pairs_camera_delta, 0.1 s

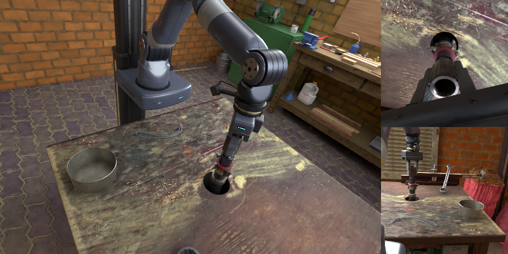R 109 52 553, -17 76 63, 30 -57 77, 35. Camera 529, 16 -76 -62

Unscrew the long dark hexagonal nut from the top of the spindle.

position x=+0 y=+0 z=+0 rotation rx=+4.8 ry=-20.7 rz=-17.5 grip=-35
